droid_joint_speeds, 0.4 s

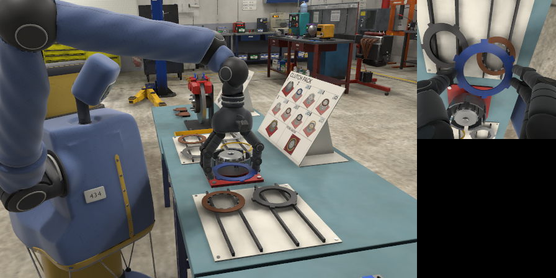R joints 147 5 -107 102 -68 53 -51, 561 155 941, 0 -4 -100, -52 -86 3, 113, tips 0 -73 176, 15 62 178, -15 63 178. Torso joints 275. Base. Camera 1155 -536 1340, -66 67 -32, 72 69 -3

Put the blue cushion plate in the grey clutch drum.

[-0.01, -0.21, 0.30, -0.04, -0.03, 0.03, 0.48, 0.35, 0.000, 0.000, 0.000, 0.000, 0.000, 0.000, 0.000, 0.000, 0.000, -0.001, 0.000, 0.000, 0.000]
